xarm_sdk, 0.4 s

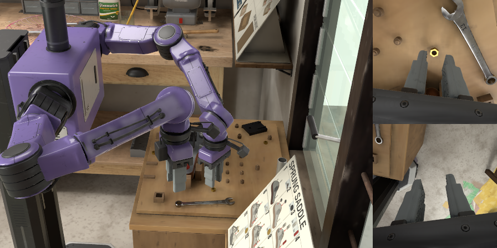R 409 -351 1038, 0 0 -100, 42 -91 0, 34. L 499 -108 857, 0 0 -100, -58 -81 0, 25. Base. Camera 490 -1301 1793, -5 85 -53, 100 6 1
right.set_servo_cartesian([408.7, -350.5, 1037.8, 180.0, -0.2, 24.8])
right.set_gripper_position(305)
left.set_servo_cartesian([499.0, -108.2, 857.4, 179.9, 0.1, -35.5])
left.set_gripper_position(226)
base.move(0.0, 0.0, 0.0)

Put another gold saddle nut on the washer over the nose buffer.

right.set_servo_cartesian([408.8, -350.5, 1037.8, 180.0, -0.2, 24.8])
left.set_servo_cartesian([500.2, -107.8, 829.7, 179.9, 0.1, -35.4])
